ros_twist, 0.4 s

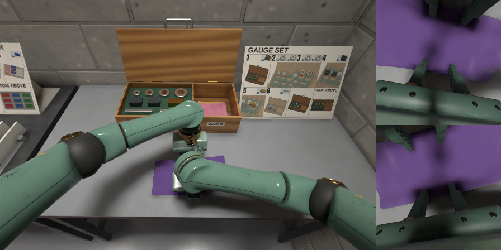R 347 -15 22, 20 -1 -98, 4 -100 1, 44. L 444 -8 21, -20 -1 -98, -5 100 0, 44. Base. Head 0 50. Camera 126 0 603, 64 0 -77, 0 -100 0

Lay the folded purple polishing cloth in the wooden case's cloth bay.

right_twist: {linear: {x: 0.003, y: 0.001, z: -0.018}, angular: {x: 0.00, y: 0.00, z: 0.00}}
right_gripper: {position: 0.044}
left_twist: {linear: {x: 0.000, y: -0.001, z: -0.016}, angular: {x: 0.00, y: 0.00, z: 0.00}}
left_gripper: {position: 0.044}
cmd_vel: {linear: {x: 0.000, y: 0.000}, angular: {z: 0.000}}
head: {pan: 0.00, tilt: 0.00}
